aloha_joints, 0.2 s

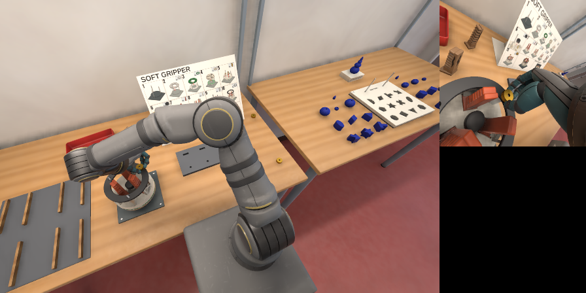R joints -2 40 66 100 -69 90 130, 394 260 129, 0 0 -100, 71 -70 0, 15, tips 8 25 104, 18 55 105, 2 48 103. Torso joints 524. Base. Camera 7 131 663, 55 -22 -80, -38 -93 0
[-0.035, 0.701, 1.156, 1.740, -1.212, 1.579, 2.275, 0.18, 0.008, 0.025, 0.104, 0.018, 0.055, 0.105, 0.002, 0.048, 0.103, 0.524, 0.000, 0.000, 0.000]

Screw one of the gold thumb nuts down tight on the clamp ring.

[-0.039, 0.706, 1.153, 1.731, -1.217, 1.577, 2.270, 0.20, 0.009, 0.024, 0.103, 0.017, 0.057, 0.105, 0.001, 0.049, 0.102, 0.524, 0.000, 0.000, 0.000]
